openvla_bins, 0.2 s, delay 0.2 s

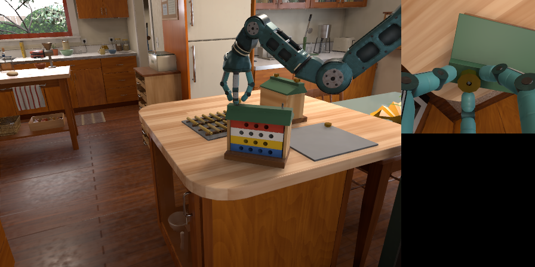R 124 -122 986, 3 93 37, 75 22 -62, 33, tips 0 -25 152, 21 12 152, -21 12 152. Base. Camera 1377, -3 -93 -37

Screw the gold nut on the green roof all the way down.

128 129 128 128 131 129 46 128 132 128 125 126 128 131 126 128 128 128 128
